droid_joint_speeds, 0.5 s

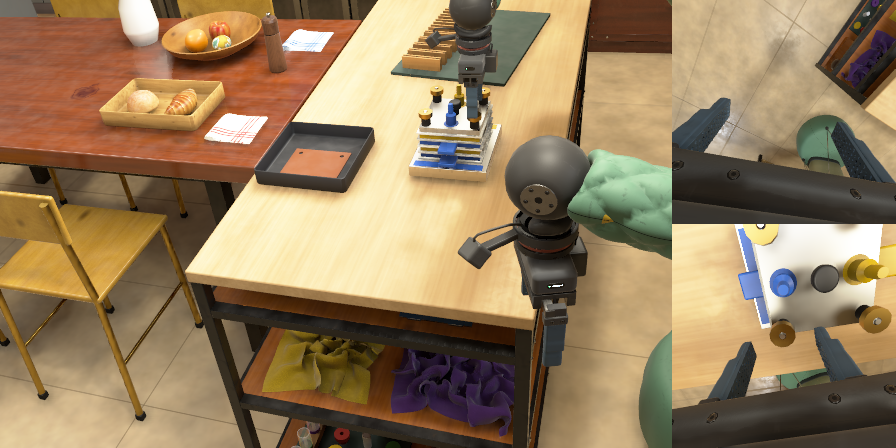R joints 128 44 -116 116 -66 80 80, 666 -161 166, 0 -1 -100, -28 -96 1, 64. L joints 142 69 -126 98 108 -100 25, 693 559 261, 0 0 -100, 0 -100 0, 110. Torso joints 459. Base. Camera 859 1207 927, 8 -80 -60, -99 0 -13

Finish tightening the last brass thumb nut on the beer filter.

[0.23, 0.09, 0.10, 0.09, 0.22, 0.19, 0.04, 0.42, 0.00, 0.00, 0.00, 0.00, 0.00, 0.00, 0.00, 0.00, 0.001, 0.000, 0.000, 0.000]
